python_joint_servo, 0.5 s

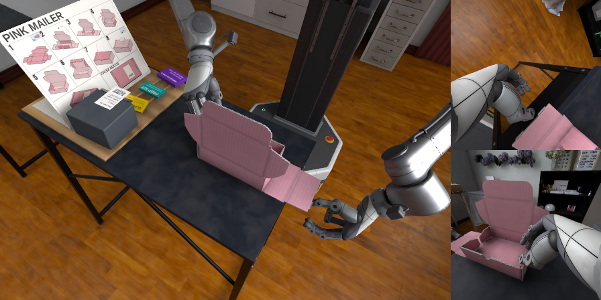R joints 44 48 -85 91 -25 -20 139, 629 -87 813, 10 59 -81, 99 5 16, 20, tips 15 32 134, 26 69 136, 7 67 134, -11 43 72. L joints 30 34 -40 63 81 -49 87, 669 219 699, 9 -95 -31, -32 -33 89, 41, tips 14 -23 134, 25 -80 135, 7 -80 135, -11 -44 71. Torso joints 783. Base. Camera 1060 160 1308, -57 -28 -78, -52 85 7
right.servo_j([0.763, 0.842, -1.485, 1.586, -0.433, -0.354, 2.429])
right.gripper.move(0.020)
right.move_thumb(0.015, 0.032, 0.134)
right.move_index(0.026, 0.069, 0.136)
right.move_middle(0.007, 0.067, 0.134)
right.move_ring(-0.011, 0.043, 0.072)
left.servo_j([0.529, 0.586, -0.693, 1.101, 1.419, -0.852, 1.522])
left.gripper.move(0.041)
left.move_thumb(0.014, -0.023, 0.134)
left.move_index(0.025, -0.080, 0.135)
left.move_middle(0.007, -0.080, 0.135)
left.move_ring(-0.011, -0.044, 0.071)
torso.move(0.783)
base.move(0.000, 0.000, 0.000)

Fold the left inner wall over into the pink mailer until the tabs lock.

right.servo_j([0.757, 0.833, -1.490, 1.565, -0.430, -0.337, 2.427])
right.gripper.move(0.022)
right.move_thumb(0.016, 0.032, 0.134)
right.move_index(0.025, 0.069, 0.135)
right.move_middle(0.006, 0.071, 0.139)
right.move_ring(-0.011, 0.043, 0.071)
left.servo_j([0.538, 0.722, -0.812, 1.534, 1.016, -0.990, 2.151])
left.gripper.move(0.014)
left.move_thumb(0.015, -0.043, 0.130)
left.move_index(0.024, -0.070, 0.134)
left.move_middle(0.006, -0.069, 0.132)
left.move_ring(-0.011, -0.044, 0.069)
torso.move(0.781)
base.move(0.000, 0.000, -0.001)
